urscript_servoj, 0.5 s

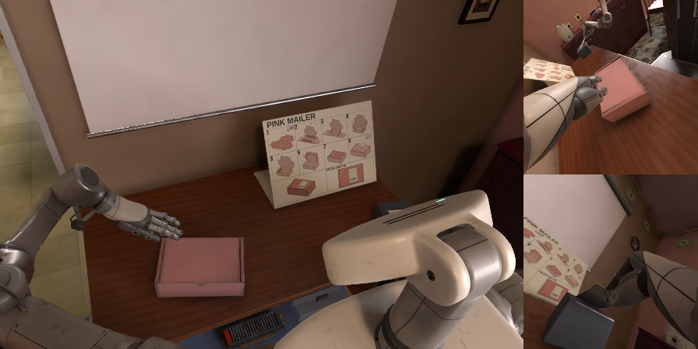R joints -11 75 -52 109 -78 -84 143, 435 -483 878, 87 -30 -39, 36 -16 92, 0, tips 17 44 134, 18 55 135, 7 48 68, -11 46 60. L joints 61 61 -71 67 -55 74 85, 625 291 892, 1 4 -100, 22 97 4, 38, tips 30 -104 102, 29 -155 105, 4 -162 115, -19 -156 105. Torso joints 710. Base. Camera -63 258 1745, 67 -30 -68, -36 -93 6
servoj([-0.1995, 1.3119, -0.9011, 1.9091, -1.3588, -1.4675, 2.5045]) # right
rq_move(255) # right
set_thumb([0.017, 0.044, 0.134]) # right
set_index([0.018, 0.055, 0.135]) # right
set_middle([0.007, 0.048, 0.068]) # right
set_ring([-0.011, 0.046, 0.060]) # right
servoj([1.0681, 1.0628, -1.2408, 1.1731, -0.9682, 1.2990, 1.4842]) # left
rq_move(161) # left
set_thumb([0.030, -0.104, 0.102]) # left
set_index([0.029, -0.155, 0.105]) # left
set_middle([0.004, -0.162, 0.115]) # left
set_ring([-0.019, -0.156, 0.105]) # left
set_torso([0.710])
set_base([0.000, 0.000, 0.0000])

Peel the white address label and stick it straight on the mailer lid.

servoj([-0.1790, 1.2868, -0.8675, 2.0539, -1.3747, -1.5144, 2.3282]) # right
set_thumb([0.017, 0.054, 0.130]) # right
set_index([0.020, 0.044, 0.131]) # right
servoj([1.0683, 1.0611, -1.2412, 1.1705, -0.9677, 1.3001, 1.4833]) # left
set_thumb([0.030, -0.104, 0.101]) # left
set_middle([0.004, -0.165, 0.110]) # left
set_ring([-0.019, -0.156, 0.106]) # left
set_base([0.000, 0.000, 0.0003])
